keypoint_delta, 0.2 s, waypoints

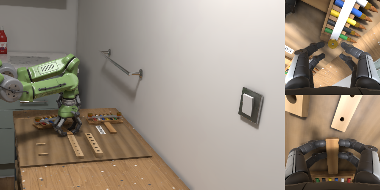R -294 691 1637, 0 100 0, -74 0 -68, 27, tips 18 -22 130, 18 21 129, -18 21 129, -18 -22 129. L -324 637 1814, -1 100 0, -89 -1 45, 41, tips 18 29 146, 18 -28 147, -18 -28 147, -18 28 147. Base. Camera 701, 3 27 96, 100 -9 0

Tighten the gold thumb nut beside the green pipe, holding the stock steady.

R500500500489499490511499510t500505498i500491497m500491496r500510496 L500508500496500502504500498t500500501i500500500m500500500r500500500 B500500500
